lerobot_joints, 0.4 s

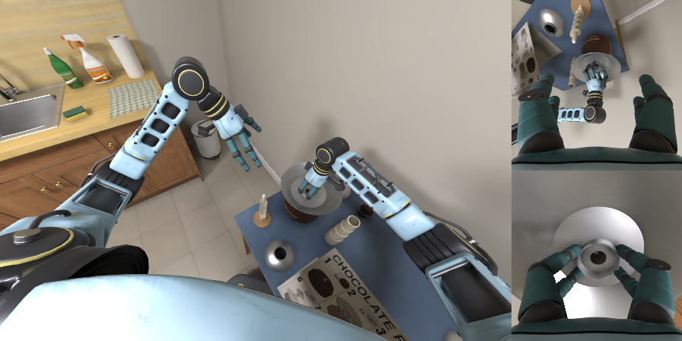R joints 49 22 -60 81 52 -92 -102, 507 -99 920, 1 4 -100, -86 50 1, 45, tips 20 -28 130, 19 33 131, -19 33 131, -19 -28 131. L joints 44 38 -26 116 80 -100 -111, 454 117 1152, 13 -52 -85, 97 24 0, 112, tips 19 66 131, 19 -66 131, -19 -66 131, -19 66 131. Torso joints 811. Base. Camera 126 19 1502, 57 15 -81, 26 -97 0
{"right_j1.pos": 49.4, "right_j2.pos": 22.0, "right_j3.pos": -60.0, "right_j4.pos": 80.9, "right_j5.pos": 52.2, "right_j6.pos": -92.0, "right_j7.pos": -102.4, "right_grip.pos": 40, "right_thumb_x.pos": 19.5, "right_thumb_y.pos": -27.6, "right_thumb_z.pos": 129.7, "right_index_x.pos": 18.6, "right_index_y.pos": 33.4, "right_index_z.pos": 130.6, "right_middle_x.pos": -18.6, "right_middle_y.pos": 33.1, "right_middle_z.pos": 131.1, "right_ring_x.pos": -18.6, "right_ring_y.pos": -28.1, "right_ring_z.pos": 130.7, "left_j1.pos": 43.8, "left_j2.pos": 37.9, "left_j3.pos": -25.6, "left_j4.pos": 116.3, "left_j5.pos": 79.7, "left_j6.pos": -100.3, "left_j7.pos": -111.0, "left_grip.pos": 100, "left_thumb_x.pos": 18.6, "left_thumb_y.pos": 66.1, "left_thumb_z.pos": 131.0, "left_index_x.pos": 18.6, "left_index_y.pos": -66.1, "left_index_z.pos": 131.0, "left_middle_x.pos": -18.6, "left_middle_y.pos": -66.1, "left_middle_z.pos": 131.0, "left_ring_x.pos": -18.6, "left_ring_y.pos": 66.1, "left_ring_z.pos": 131.0, "t1.pos": 810.5, "forward.pos": 0.0, "left.pos": 0.0, "turn_left.pos": 0.0}

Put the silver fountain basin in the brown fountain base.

{"right_j1.pos": 48.5, "right_j2.pos": 21.6, "right_j3.pos": -60.6, "right_j4.pos": 79.0, "right_j5.pos": 51.4, "right_j6.pos": -89.9, "right_j7.pos": -103.3, "right_grip.pos": 27, "right_thumb_x.pos": 18.4, "right_thumb_y.pos": 3.3, "right_thumb_z.pos": 116.8, "right_index_x.pos": 20.6, "right_index_y.pos": -16.6, "right_index_z.pos": 105.6, "right_middle_x.pos": -16.6, "right_middle_y.pos": -16.9, "right_middle_z.pos": 104.1, "right_ring_x.pos": -16.6, "right_ring_y.pos": 18.9, "right_ring_z.pos": 103.7, "left_j1.pos": 43.8, "left_j2.pos": 37.9, "left_j3.pos": -25.6, "left_j4.pos": 116.4, "left_j5.pos": 79.7, "left_j6.pos": -100.3, "left_j7.pos": -111.0, "left_grip.pos": 100, "left_thumb_x.pos": 18.6, "left_thumb_y.pos": 66.1, "left_thumb_z.pos": 131.0, "left_index_x.pos": 18.6, "left_index_y.pos": -66.2, "left_index_z.pos": 131.0, "left_middle_x.pos": -18.6, "left_middle_y.pos": -66.2, "left_middle_z.pos": 131.0, "left_ring_x.pos": -18.6, "left_ring_y.pos": 66.2, "left_ring_z.pos": 131.0, "t1.pos": 810.6, "forward.pos": 0.1, "left.pos": -0.1, "turn_left.pos": 0.0}
